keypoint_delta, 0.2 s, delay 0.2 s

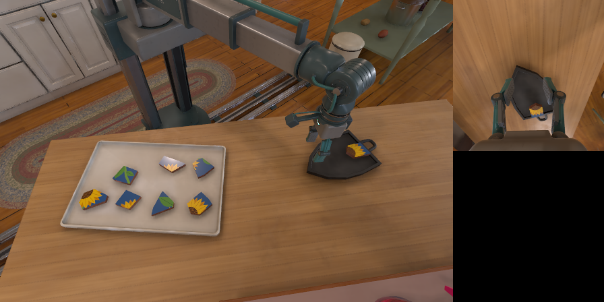R 241 534 377, 0 100 0, -9 0 100, 56. Camera 627, -1 82 57, 100 1 0

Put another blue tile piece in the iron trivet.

R359500467489500500509500501
